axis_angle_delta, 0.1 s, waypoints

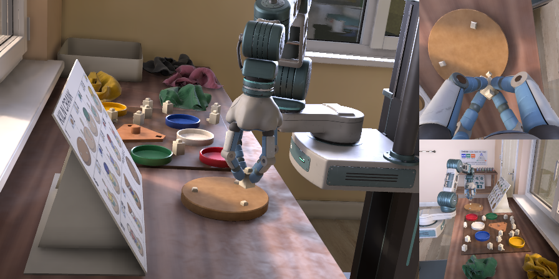R 391 407 97, 0 0 -100, -44 90 0, 18, tips 0 -17 158, 18 0 157, 0 20 158, -20 0 158. Camera 650 1476 509, -15 -94 -31, -99 13 9

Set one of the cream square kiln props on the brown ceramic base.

position: 0.1 -0.1 -0.7; gripper: 0.3; thumb: 0.0 1.1 -0.5; index: -1.4 0.0 -0.7; middle: -0.1 -1.7 -0.8; ring: 1.6 0.0 -0.8
